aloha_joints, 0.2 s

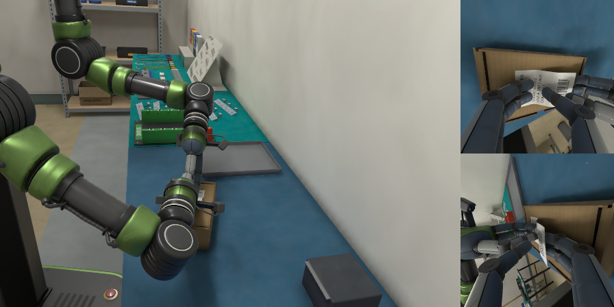R joints 8 8 55 94 -103 64, 440 -42 93, -4 86 -50, 2 -50 -87, 17, tips 0 -17 146, 12 16 147, -12 17 147. L joints -8 -3 87 66 -79 88, 438 15 78, 2 -42 -91, 2 -91 42, 13, tips 0 16 146, 12 -13 146, -12 -14 147. Torso joints 674. Base. Camera 551 -701 543, -3 89 -45, 100 7 7
[-0.133, -0.051, 1.512, 1.147, -1.373, 1.529, 0.10, 0.000, 0.016, 0.146, 0.012, -0.013, 0.146, -0.012, -0.014, 0.147, 0.133, 0.134, 0.954, 1.645, -1.806, 1.113, 0.13, 0.000, -0.017, 0.146, 0.012, 0.016, 0.147, -0.012, 0.017, 0.147, 0.674, 0.000, 0.000, 0.000]

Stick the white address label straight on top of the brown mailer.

[-0.133, -0.048, 1.496, 1.149, -1.371, 1.523, 0.16, 0.000, 0.016, 0.146, 0.012, -0.022, 0.149, -0.012, -0.021, 0.149, 0.136, 0.138, 0.948, 1.643, -1.810, 1.111, 0.13, 0.000, -0.017, 0.146, 0.012, 0.016, 0.147, -0.012, 0.016, 0.147, 0.674, 0.000, 0.000, 0.000]
